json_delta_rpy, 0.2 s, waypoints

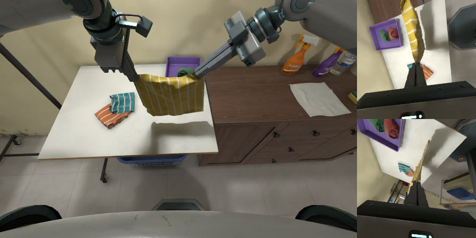R 512 -67 1126, -1 69 -72, -96 -22 -20, 2. L 510 142 1109, 29 -2 -96, -96 3 -29, 2. Base. Head 0 56. Camera 127 -1 1444, 56 0 -83, 0 -100 0

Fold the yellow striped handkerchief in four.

{"right": {"position": {"x": 0.9, "y": -1.7, "z": -1.9}, "rotation": {"roll": 0.0, "pitch": -0.4, "yaw": -1.0}, "grip": 0.00}, "left": {"position": {"x": 0.9, "y": 1.1, "z": 2.2}, "rotation": {"roll": 1.2, "pitch": -0.9, "yaw": 1.3}, "grip": 0.03}, "base": {"forward": -0.1, "left": -0.1, "turn_left": 0.0}, "head": {"pan": 0.1, "tilt": -0.2}}
